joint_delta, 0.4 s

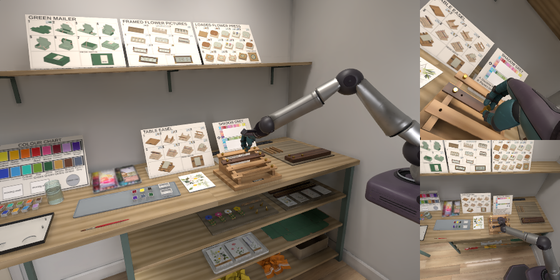R joints -33 46 10 75 -81 40 98, 661 358 186, 32 -3 -95, 95 -4 32, 6, tips 15 36 123, 23 58 124, 6 56 125, -10 42 56, -22 42 51. Torso joints 689. Base. Camera -350 997 580, 88 -38 -27, -40 -91 -4

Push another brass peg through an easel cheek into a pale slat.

R416596476416452524567494t499509497i500498499m500494497r500500500l500500500 B500500500
